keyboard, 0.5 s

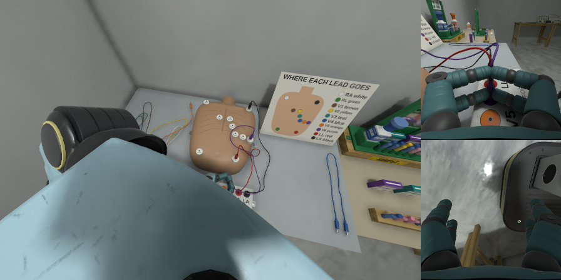R 159 929 -328, -3 100 -4, -80 0 60, 112, tips 19 -66 131, 19 66 131, -19 66 131, -19 -66 131. L 98 582 92, 98 7 -21, -21 0 -98, 0, tips 19 5 107, 19 -6 108, -19 -10 107, -19 9 106. Base. Head 40 62. Camera 1439, 0 88 47, 100 0 0

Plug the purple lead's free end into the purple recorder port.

L> thumb 0 3 2 index 0 -7 6 middle 0 -7 5 ring 0 7 4
